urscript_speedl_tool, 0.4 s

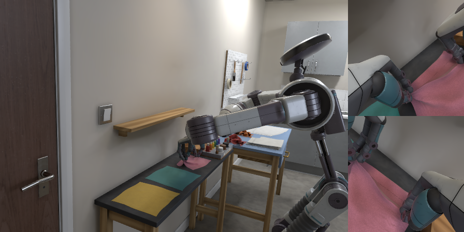R 192 612 1768, -2 100 0, -95 -2 30, 0, tips 20 45 151, 29 56 153, 6 55 151. L 103 576 1601, -2 100 2, 79 3 -61, 0, tips 23 -50 154, 34 -67 155, 5 -58 153. Base. Camera 1437, 1 19 98, 100 -6 0

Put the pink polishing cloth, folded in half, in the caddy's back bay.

speedl(in_tool([-0.001, 0.001, -0.044, -0.02, -0.01, 0.00]), a=5) # right
rq_move(255) # right
set_thumb([0.000, 0.000, 0.000]) # right
set_index([0.000, 0.000, 0.000]) # right
set_middle([0.000, 0.000, 0.000]) # right
speedl(in_tool([0.000, 0.000, 0.000, 0.00, 0.00, 0.00]), a=5) # left
rq_move(255) # left
set_thumb([0.000, 0.000, 0.000]) # left
set_index([0.000, 0.000, 0.000]) # left
set_middle([0.000, 0.000, 0.000]) # left
set_base([0.000, 0.000, 0.000])
